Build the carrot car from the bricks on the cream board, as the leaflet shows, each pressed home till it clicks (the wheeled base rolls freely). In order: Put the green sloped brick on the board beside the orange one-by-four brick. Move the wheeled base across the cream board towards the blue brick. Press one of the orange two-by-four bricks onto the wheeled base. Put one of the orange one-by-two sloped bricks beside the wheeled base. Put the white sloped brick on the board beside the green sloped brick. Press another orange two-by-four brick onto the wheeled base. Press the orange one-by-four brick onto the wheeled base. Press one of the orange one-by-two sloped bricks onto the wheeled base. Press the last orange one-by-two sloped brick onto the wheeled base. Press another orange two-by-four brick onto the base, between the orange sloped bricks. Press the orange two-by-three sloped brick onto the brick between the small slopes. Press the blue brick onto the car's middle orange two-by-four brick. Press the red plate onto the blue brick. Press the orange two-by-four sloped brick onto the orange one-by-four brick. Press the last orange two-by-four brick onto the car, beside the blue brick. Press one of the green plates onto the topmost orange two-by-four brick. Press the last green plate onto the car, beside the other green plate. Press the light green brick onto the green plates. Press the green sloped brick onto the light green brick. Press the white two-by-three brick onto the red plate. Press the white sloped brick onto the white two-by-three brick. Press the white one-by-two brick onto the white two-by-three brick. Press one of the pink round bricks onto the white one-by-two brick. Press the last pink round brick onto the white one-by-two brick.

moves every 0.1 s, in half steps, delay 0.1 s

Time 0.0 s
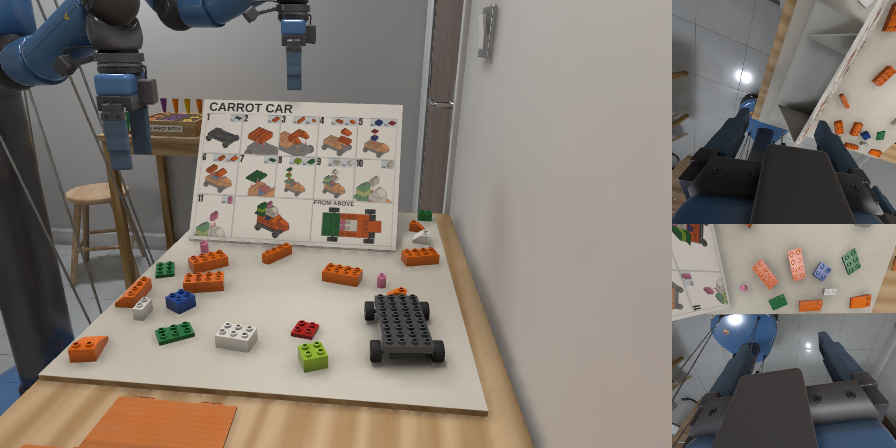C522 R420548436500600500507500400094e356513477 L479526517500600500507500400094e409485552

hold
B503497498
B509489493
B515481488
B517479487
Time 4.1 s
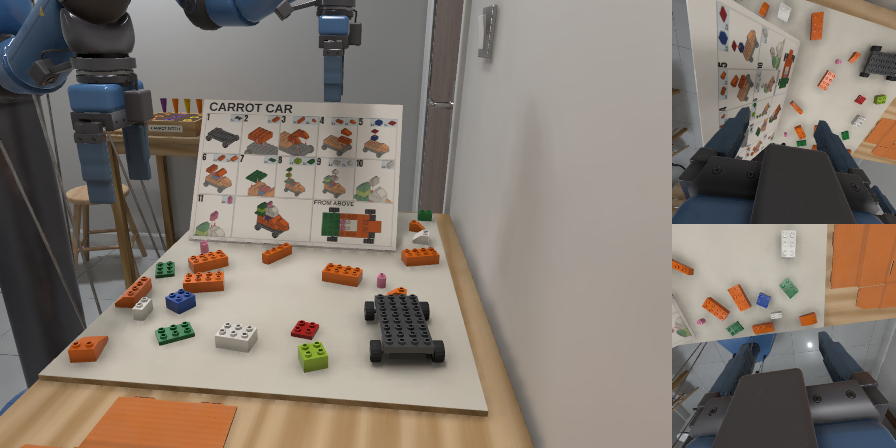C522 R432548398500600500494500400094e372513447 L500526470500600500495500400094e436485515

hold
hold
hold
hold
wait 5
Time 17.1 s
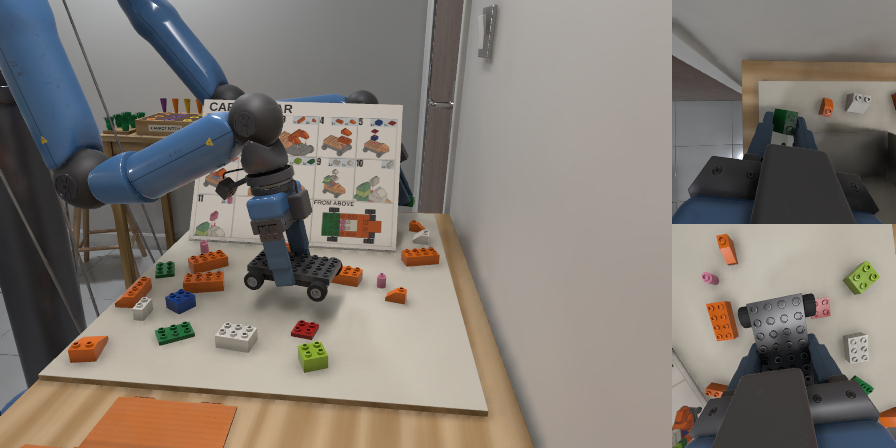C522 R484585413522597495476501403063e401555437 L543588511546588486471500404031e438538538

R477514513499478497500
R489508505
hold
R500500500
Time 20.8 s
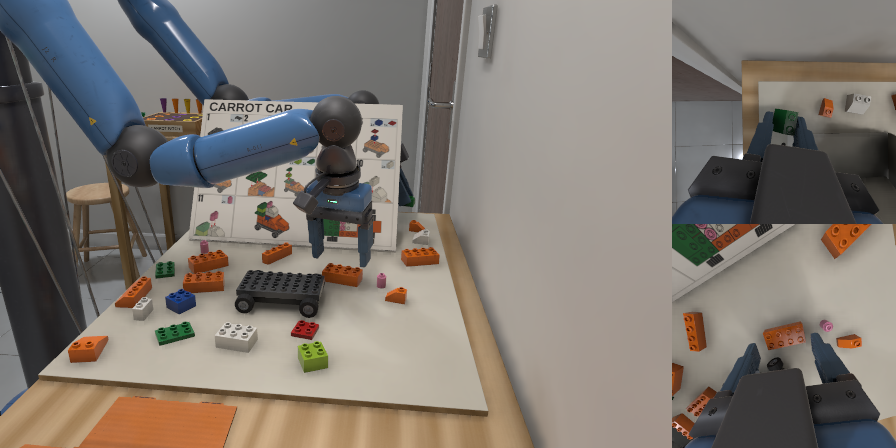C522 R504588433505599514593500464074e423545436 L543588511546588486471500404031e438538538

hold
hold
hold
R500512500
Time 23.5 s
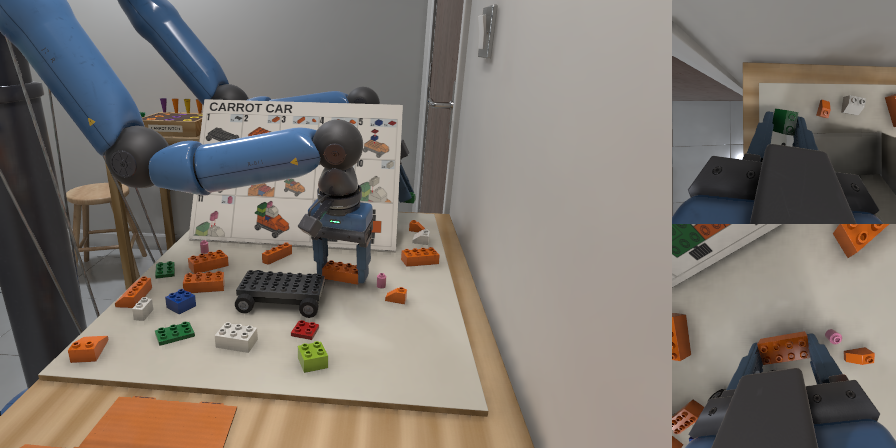C522 R504595433506599515594500465063e422546436 L544584511546587484472497404031e438538538

R519452479514526490500 L524408518462484504500
R525448466520536487500 L530394517451478506500
R530448458526544486500 L530384513443476510500
R530452448528548494500 L529378503439472517500
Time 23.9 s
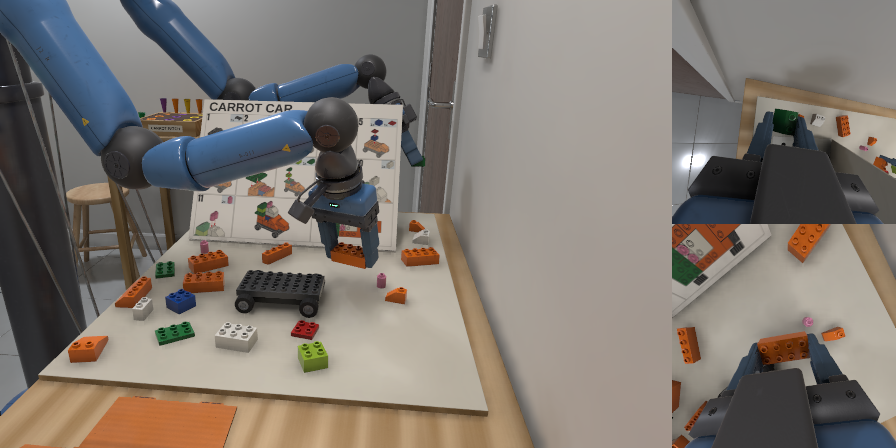C522 R509584427518595524583498445063e422545433 L549563515547580464486466407031e443535544

R525460437524548507500 L528376490440470523500
R501482426509540523500 L523378472442470529500
R473504420492532538500 L515384452445470533500
R455518420481530540500 L505394434451468537500
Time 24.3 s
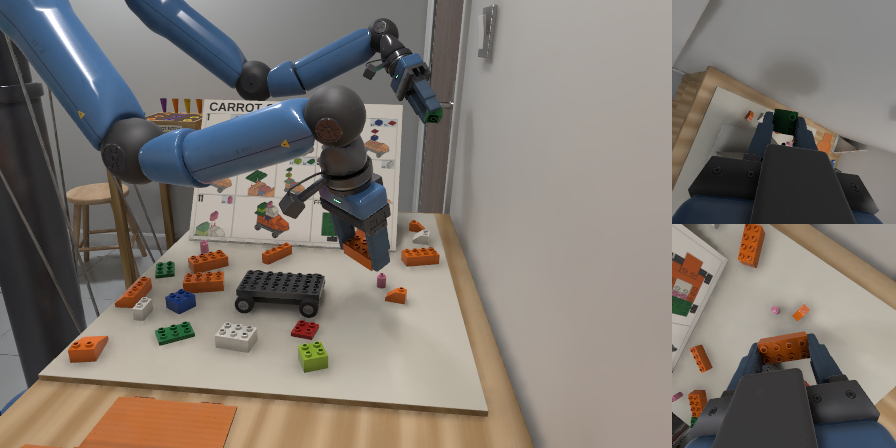C522 R511578413518594528560512421063e427541425 L554536511544567441516429431031e453525549

R443522422476532532500 L498406420461470541500
R441522425477538521500 L488420406471472541500
R446520426479544510500 L479438398479472539500
R453516433484548499500 L472454390487474537500
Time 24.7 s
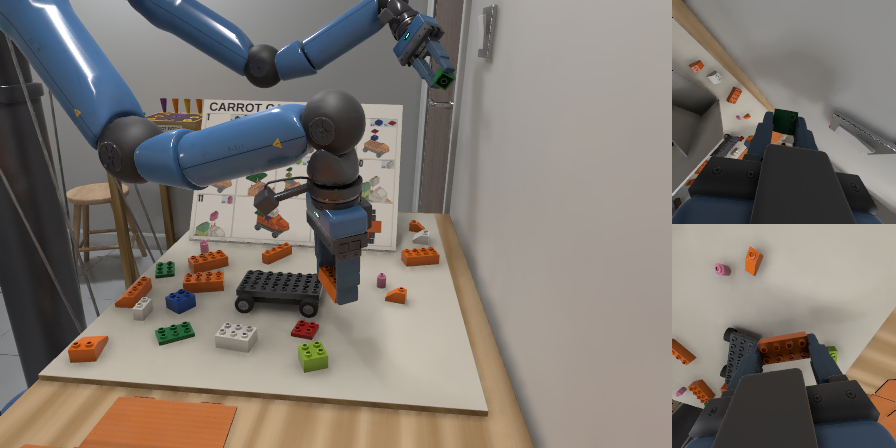C522 R500583396503599510533509406063e427540421 L553517493539563433551424459031e459516543

R463510440488546492500 L465470389497476534500
R473506451492540490500 L459486387505478529500
R479506460495534489500 L455500389511480527500
R484506470498526489500 L449516395516482523500
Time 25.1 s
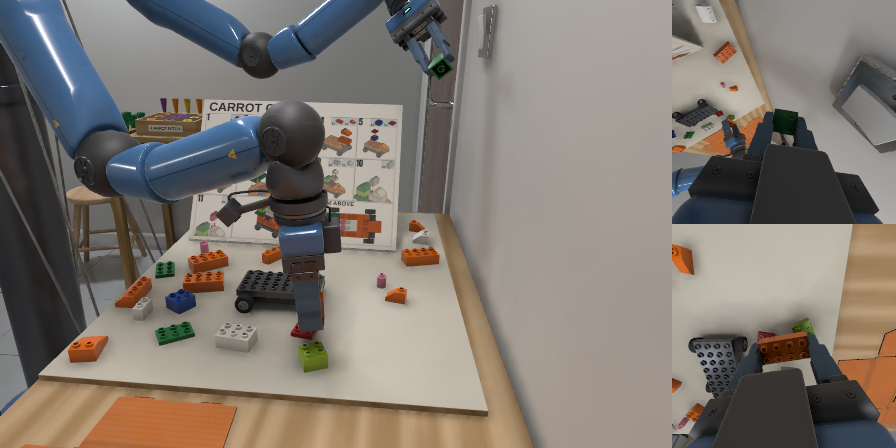C522 R492585383510600501501501400063e419545420 L545512468534571439574440471031e460510528

R488504478498520492500 L444526399521484519500
R493504488 L440542406526486515500
L438554416531490511500
R500498500500500500500 L436568429536494507500
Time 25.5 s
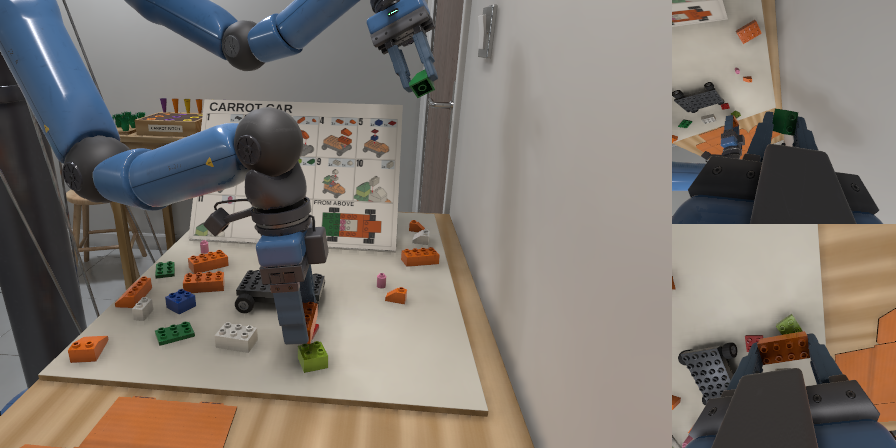C522 R490586379514599498489500401063e415547420 L533519446530585456585456471031e455505511

L435576443539498502500
L432590458542504499500
L434598473540508498500
L436602492541512496500
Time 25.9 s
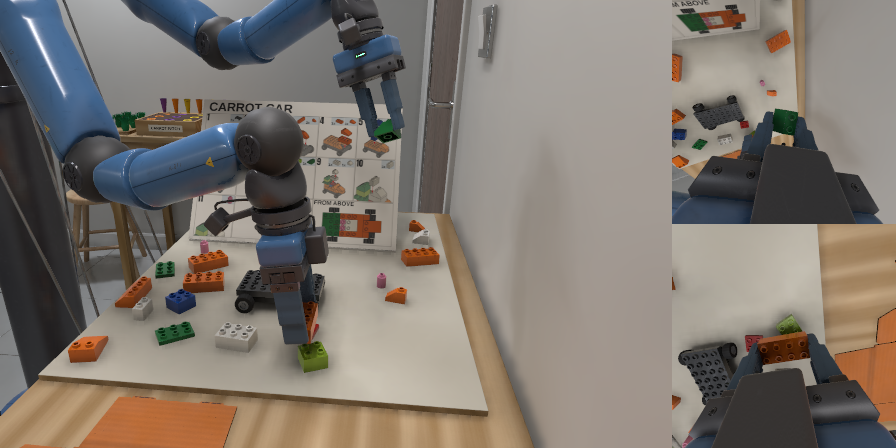C522 R490586379514599498489500401063e415547420 L519538435529594484585467459031e446504497

L440604504539516495500
L443608518538520496500
L446606527538522496500
L450604536535522497500
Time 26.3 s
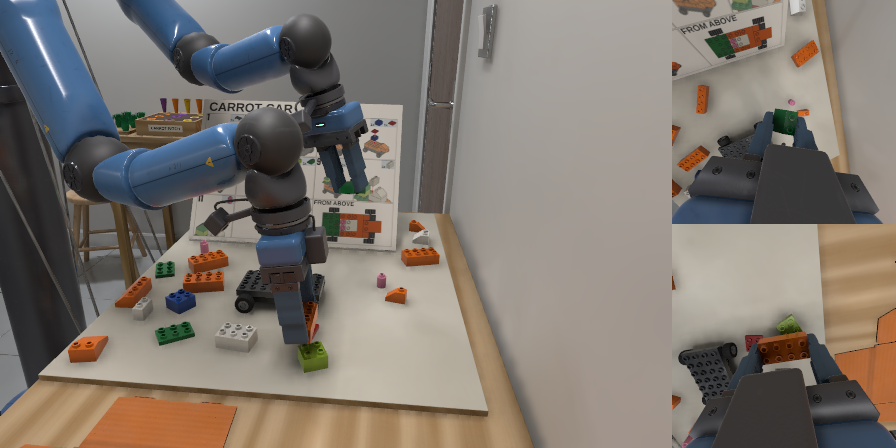C522 R490586379514599498489500401063e415547420 L506561437531595509578480440031e436511492

L455600542533522498500
L463588542527520499500
L470574538523516498500
L477558531517512499500
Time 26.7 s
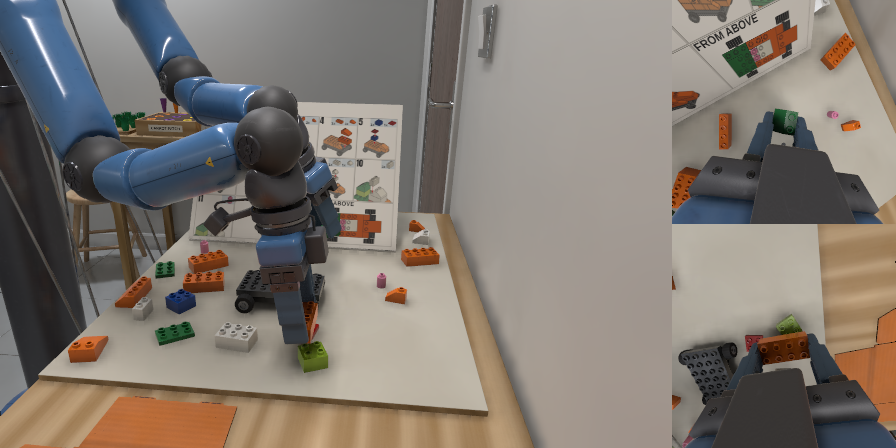C522 R490586379514599498489500401063e415547420 L497582445536590525567494426031e428521493

L485542523512510500500
R500500500 L492522512507506500500
hold
hold
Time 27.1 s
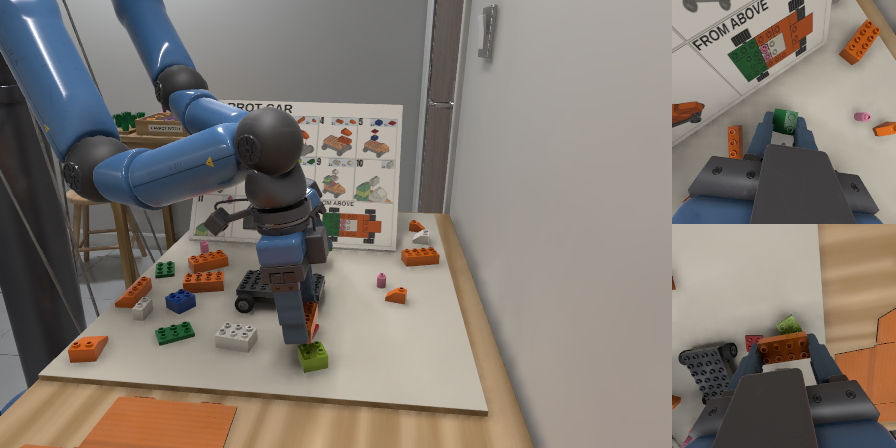C522 R490586379514599498489500401063e415547420 L494590449538588530562500422031e424526495

hold
L500508500499498502500
L500520500
L500526500
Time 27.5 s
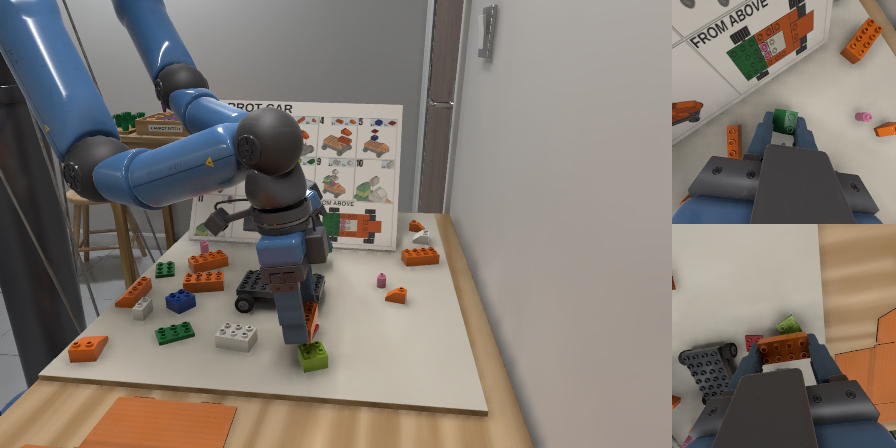C522 R490586379514599498489500401063e415547420 L494591449537588530563500422031e425525495

L498524499
L498518499498500499500
L500514500
hold
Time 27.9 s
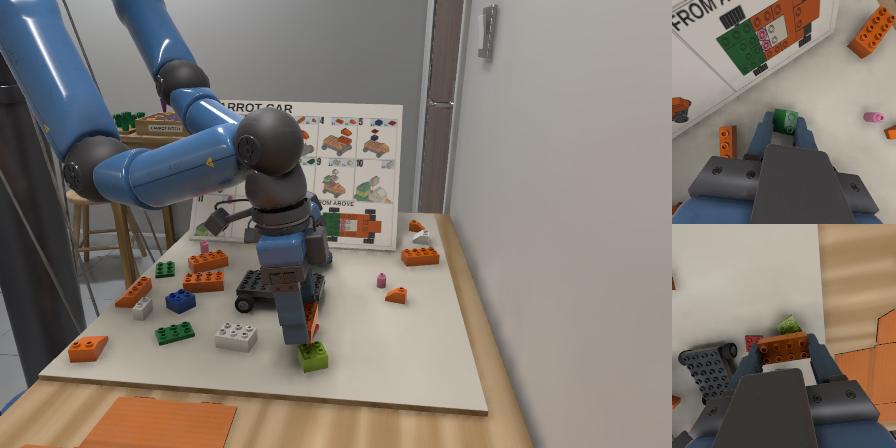C522 R490586379514599498489500401063e415547420 L494596449537588530563500422031e426523494

hold
hold
L500500500500500500514
hold
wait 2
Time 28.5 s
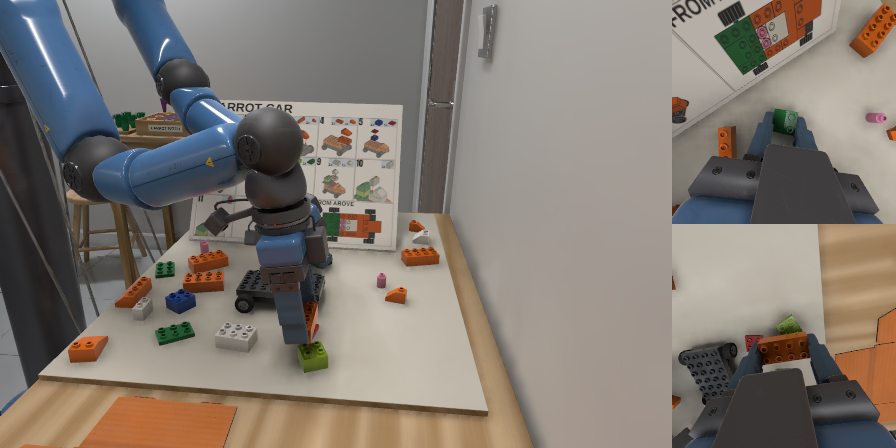C522 R490586379514599498489500401063e415547420 L494596449537588530563500422031e426523493

hold
hold
L499486502
L499458502
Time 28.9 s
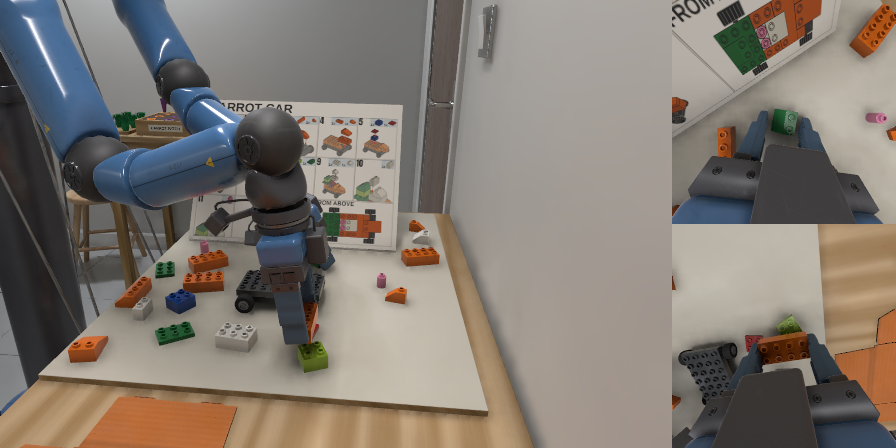C522 R490586379514599498489500401063e415547420 L494596449537588530563500422045e426523493

L514436500499502502500
L543422500495506504500
L569416505494510506500
L582414511493512507500
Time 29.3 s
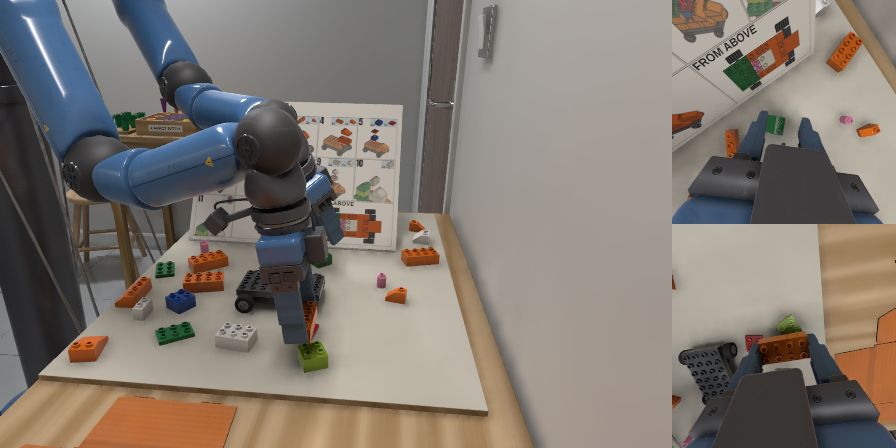C522 R490586379514599498489500401063e415547420 L500582449536589526560499420045e427524495

L586414518492516509500
L588414527491520511500
L584418536491522511500
L582422547491526511500
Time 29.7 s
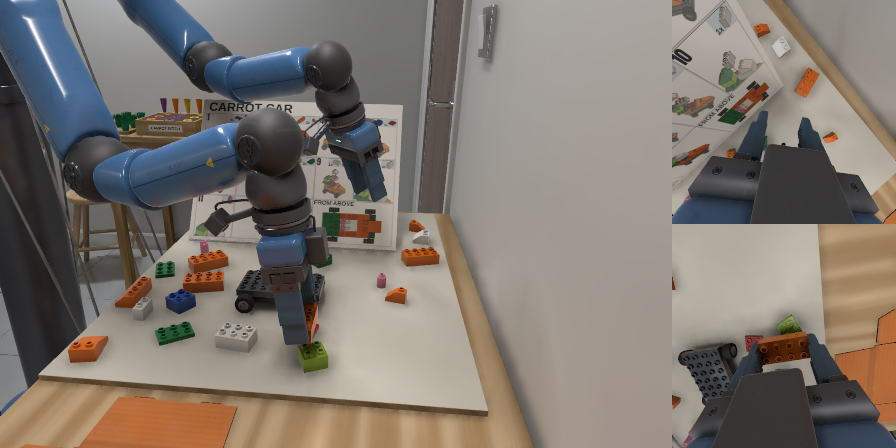C522 R490586379514599498489500401063e415547420 L519563454532593516549497413045e439515498

L580430557491532511500
L575436568490536512500
L568444578490540512500
L563452589491544511500
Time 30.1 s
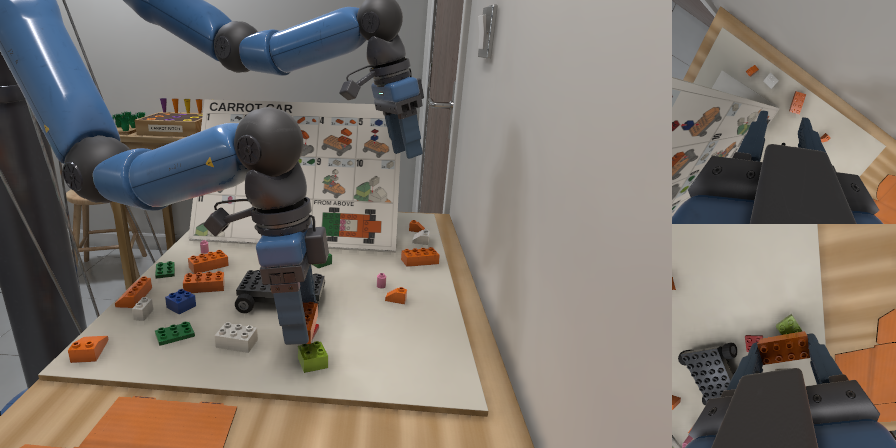C522 R490586379514599498489500401063e415547420 L536548467526597501527494404045e452505506

L557462599490548508500
L548472606489550505500
L537488611489554502500
L528502614488558500500
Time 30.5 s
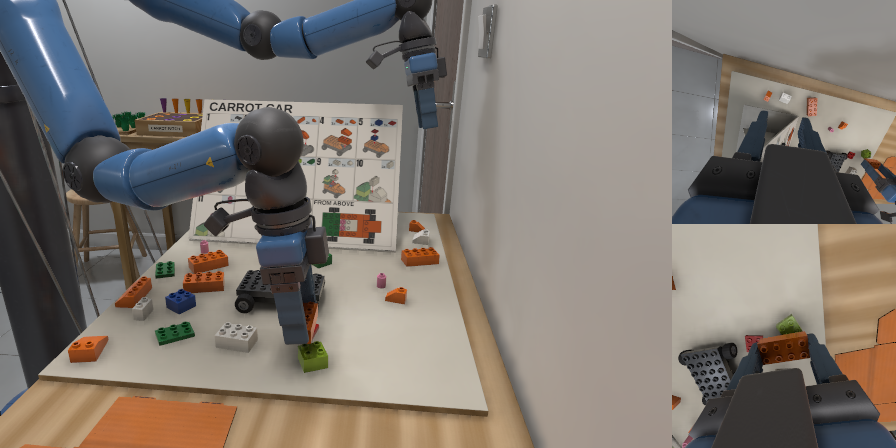C522 R490586379514599498489500401063e415547420 L548541489518597485491487401045e462500521

R499496509 L521518614487560494500
R500490522 L511534610486562488500
R502488537 L499558595486564481500
R502490552 L490582570485562471500
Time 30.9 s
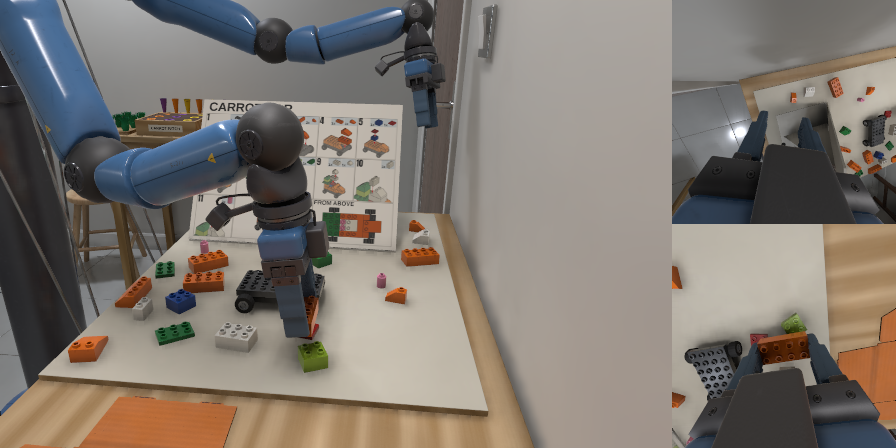C522 R490585382515599498489500401063e415547421 L552546514513594468447479418045e466502540

R501494563 L482598524486550467500
R505496573 L481600471487534465500
R504500574 L483592431489520466500
R503504572 L487582410490508472500
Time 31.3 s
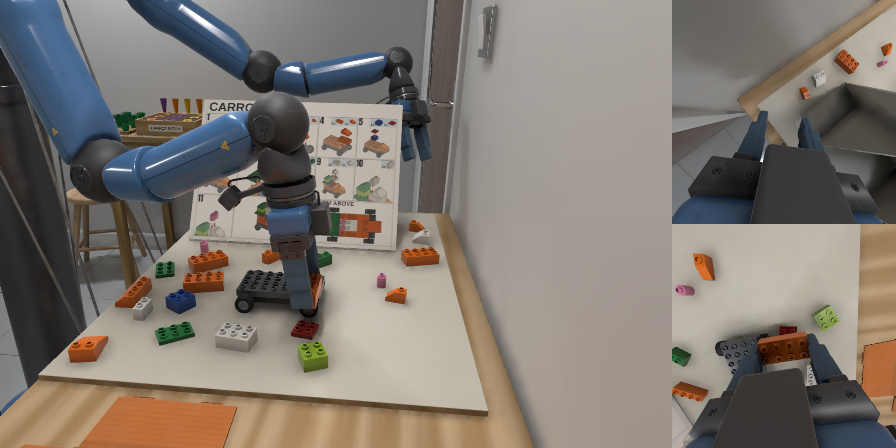C522 R491584397514599498489499401063e413549427 L548567515522586453419489442045e457519548

R502506566 L491570408493500478500
R503504557501500498500 L492560414494496484500
R502506544 L496550430494494487500
R501508534 L499540451496496492500
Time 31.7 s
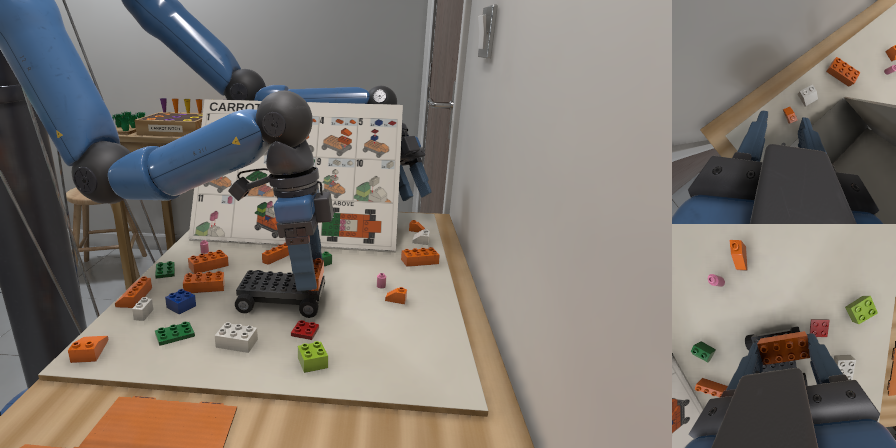C522 R492585411515599498489500401063e410551433 L546582496534578448418498443045e448530541

R501508520 L499526473498498496500
R500504507 L499510490
R499500502
hold
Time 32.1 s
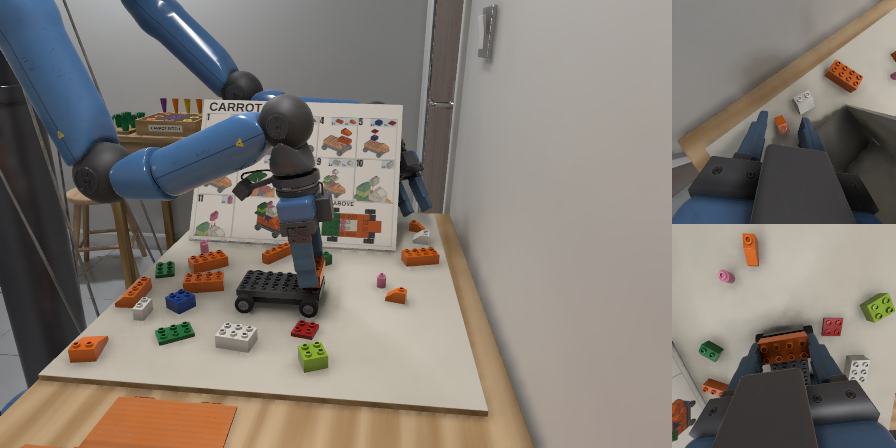C522 R492586414515599498489500401063e409552435 L546587491538577448419500442045e447531538

L500500500
L500500500
hold
R500502500 L500506500500498500500
R499506502 L500518500500494500500
R499508502500502500500 L498526499500492500500
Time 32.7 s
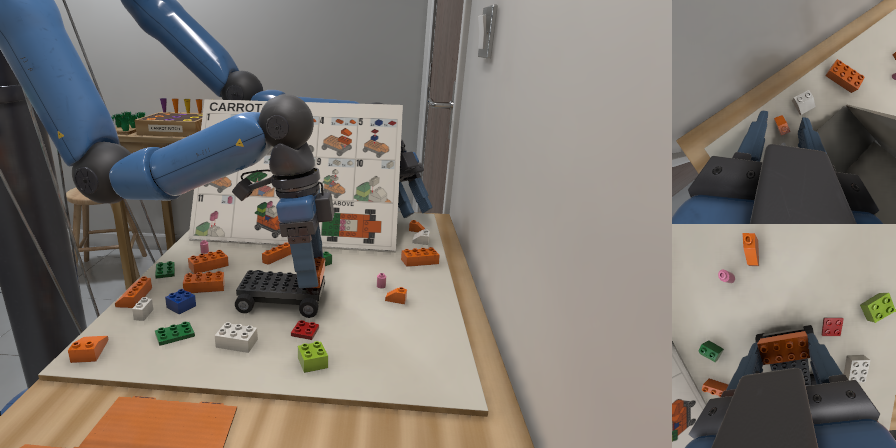C522 R492586414515599498489500401063e409552435 L546588491538577448420500441045e447531538

R500510500 L498530499
R499508497 L500528500
R499504494 L502520501
R498504496 L501512503
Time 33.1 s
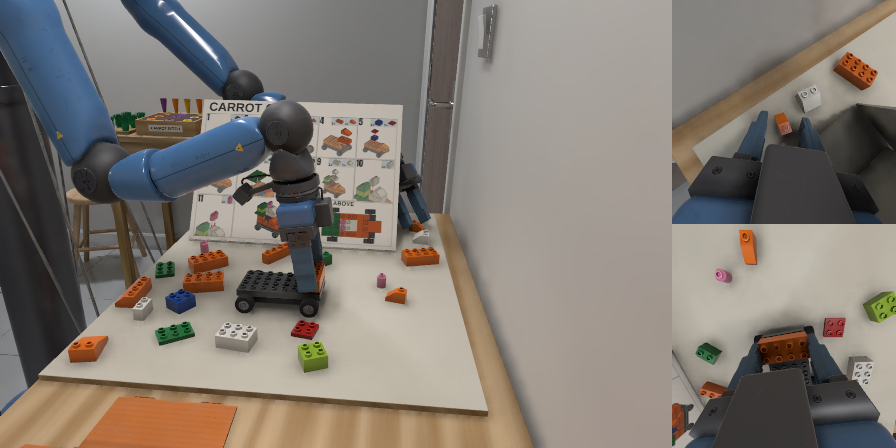C522 R492588414515599498488500401063e409552435 L546594491539577449421500438045e447530537

R498508496 L499504502
R498514499
R498518499
R497522501
